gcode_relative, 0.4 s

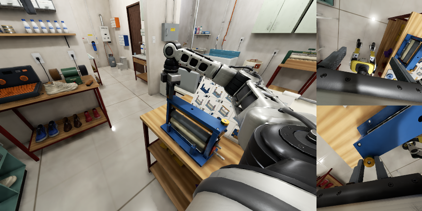R 444 -415 229, 0 1 -100, -93 37 1, 27. L 403 16 532, 0 0 -100, 0 -100 0, 110. Base. Head -40 34. Camera 107 -57 495, 63 -53 -56, -64 -77 0

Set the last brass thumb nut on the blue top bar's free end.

T1 G91 G1 X-0.7 Y-0.2 Z1.9 A0.0 B0.0 C0.0 S39.7
